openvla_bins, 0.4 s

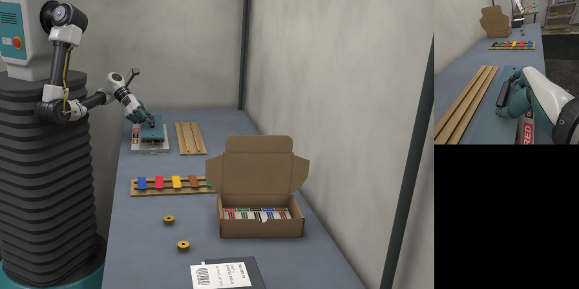R -264 -95 1759, 68 65 34, 13 35 -93, 44, tips 14 6 124, 14 85 125, 7 45 63, -10 43 56, -22 42 51. Base. Camera 652, 3 -93 -37

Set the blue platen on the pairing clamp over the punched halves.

128 131 129 129 130 128 76 128 128 128 128 128 128 128 128 128 128 128 128 128 128 128 128 128 128
